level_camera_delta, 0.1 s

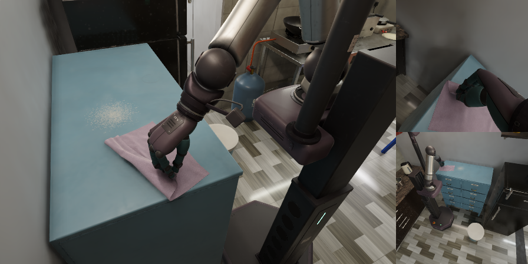R -48 414 343, 0 100 0, -84 0 -55, 0, tips 16 41 125, 22 53 126, 4 47 125, -13 47 122, -28 49 109. Camera 1575, 1 66 75, 100 -2 0

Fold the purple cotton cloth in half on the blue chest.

R500500500t501518493i499489495m501496498r500500500l500500500
